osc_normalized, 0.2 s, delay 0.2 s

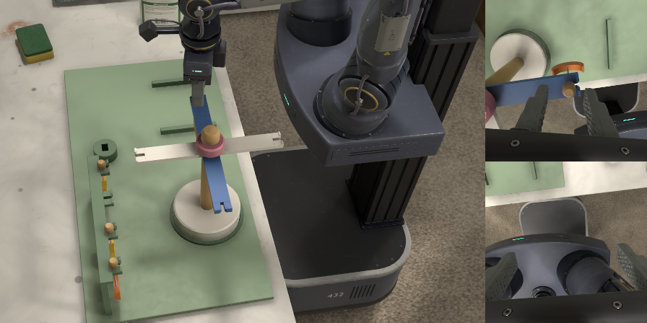R 263 -105 331, 0 0 -100, 0 -100 0, 110. L 404 222 246, -1 0 -100, -22 -98 0, 39. Camera 556 1132 1216, -16 -60 -78, -98 18 7

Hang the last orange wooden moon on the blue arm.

[0.000, 0.000, 0.000, 0.000, 0.000, 0.000, -1.00, 0.140, 0.217, 0.082, -0.001, -0.001, 0.179, 0.30]
